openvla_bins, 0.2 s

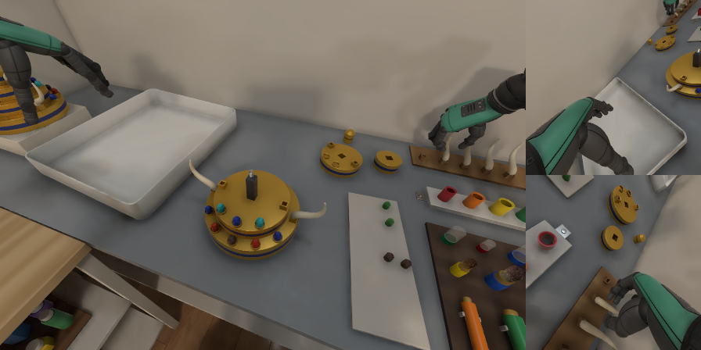R 498 -79 564, 44 49 75, -84 -7 54, 24, tips 15 28 124, 24 66 125, 7 67 125, -10 40 66, -21 39 60. L -328 -124 368, -1 70 72, -57 58 -58, 96, tips 15 12 123, 21 -106 124, 4 -106 125, -13 -107 122, -28 -104 102. Base. Head -3 31. Camera 404, 1 -70 -72

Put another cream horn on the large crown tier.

127 130 132 128 129 129 64 128 128 128 128 128 128 128 128 128 128 128 128 128 128 128 128 128 128 128 128 128 255 128 128 128 128 128 128 128 128 128 128 128 128 128 128 128 128 128 128 128 128
